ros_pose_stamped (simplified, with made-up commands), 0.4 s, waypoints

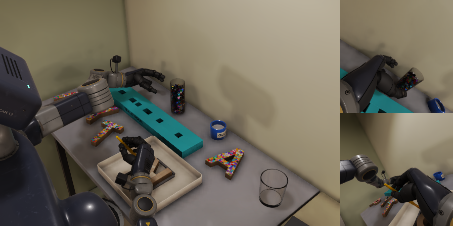R 395 123 161, 6 99 -11, 88 1 48, 4, tips 14 35 125, 22 53 126, 4 54 125, -13 53 122, -28 50 109. L 734 361 117, 49 -79 -38, -85 -52 0, 84, tips 15 2 124, 24 -96 126, 6 -96 125, -10 -40 66, -21 -39 59. Base. Camera -89 -632 926, 53 60 -59, 73 -68 -2
right_pose: {position: {x: 0.3945, y: 0.1225, z: 0.1606}, orientation: {x: -0.398, y: -0.632, z: -0.582, w: 0.322}}
right_gripper: {position: 0.0039}
right_thumb: {thumb_x: 0.0145, thumb_y: 0.0347, thumb_z: 0.1247}
right_index: {index_x: 0.0219, index_y: 0.0534, index_z: 0.1256}
right_middle: {middle_x: 0.0042, middle_y: 0.0538, middle_z: 0.1251}
right_ring: {ring_x: -0.0133, ring_y: 0.0529, ring_z: 0.1225}
right_little: {little_x: -0.0277, little_y: 0.0500, little_z: 0.1087}
left_pose: {position: {x: 0.7338, y: 0.3610, z: 0.1174}, orientation: {x: 0.724, y: -0.404, z: 0.488, w: 0.273}}
left_gripper: {position: 0.0838}
left_thumb: {thumb_x: 0.0153, thumb_y: 0.0024, thumb_z: 0.1242}
left_index: {index_x: 0.0238, index_y: -0.0963, index_z: 0.1256}
left_middle: {middle_x: 0.0058, middle_y: -0.0965, middle_z: 0.1252}
left_ring: {ring_x: -0.0102, ring_y: -0.0398, ring_z: 0.0661}
left_little: {little_x: -0.0211, little_y: -0.0394, little_z: 0.0592}
base: {forward: 0.0000, left: 0.0000, turn_left: 0.000}

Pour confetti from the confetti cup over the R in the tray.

right_pose: {position: {x: 0.3674, y: 0.1341, z: 0.1704}, orientation: {x: -0.405, y: -0.629, z: -0.582, w: 0.319}}
right_gripper: {position: 0.0000}
right_thumb: {thumb_x: 0.0162, thumb_y: 0.0527, thumb_z: 0.1187}
right_index: {index_x: 0.0210, index_y: 0.0462, index_z: 0.1227}
right_middle: {middle_x: 0.0045, middle_y: 0.0486, middle_z: 0.1227}
right_ring: {ring_x: -0.0122, ring_y: 0.0473, ring_z: 0.1200}
left_pose: {position: {x: 0.7336, y: 0.3614, z: 0.1173}, orientation: {x: 0.724, y: -0.404, z: 0.488, w: 0.273}}
left_gripper: {position: 0.0835}
left_thumb: {thumb_x: 0.0153, thumb_y: 0.0026, thumb_z: 0.1241}
left_index: {index_x: 0.0238, index_y: -0.0957, index_z: 0.1257}
left_middle: {middle_x: 0.0059, middle_y: -0.0965, middle_z: 0.1253}
left_ring: {ring_x: -0.0103, ring_y: -0.0399, ring_z: 0.0658}
left_little: {little_x: -0.0208, little_y: -0.0395, little_z: 0.0591}
base: {forward: -0.0002, left: 0.0002, turn_left: 0.000}
